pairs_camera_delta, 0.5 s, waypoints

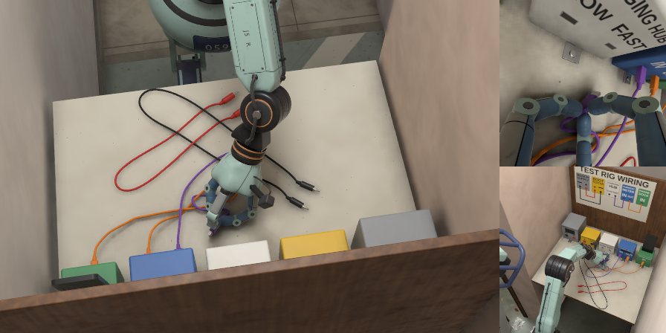R -59 105 1416, -35 82 45, -93 -26 -25, 8, tips 0 -10 132, 14 8 131, -9 7 132. Base. Camera 1328, -1 -45 -90

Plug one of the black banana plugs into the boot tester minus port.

position x=+0 y=+2 z=+4 rotation rx=+0.0 ry=+0.0 rz=-0.1 grip=-4 thumb thumb_x=+0 thumb_y=+2 thumb_z=-2 index index_x=+0 index_y=+0 index_z=+0 middle middle_x=+2 middle_y=-3 middle_z=-2 | base forward=+0 left=+0 turn_left=+0.0
